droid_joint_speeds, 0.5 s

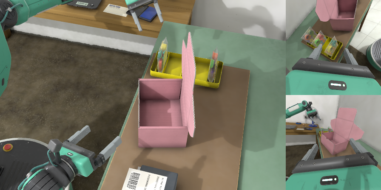R joints 24 28 -5 125 -95 61 -43, 547 -135 215, 44 90 -7, 86 -39 32, 110. L joints 32 69 -9 103 103 -74 -59, 587 419 194, 48 -60 -64, -88 -31 -37, 75. Torso joints 492. Base. Camera 765 -696 1022, -12 67 -74, 98 19 1

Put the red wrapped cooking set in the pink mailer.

[0.00, 0.00, 0.00, 0.00, 0.00, 0.00, 0.00, 0.00, 0.73, -0.40, -0.57, -0.33, -0.35, -0.68, -0.27, 0.32, 0.000, 0.000, 0.000, 0.000]
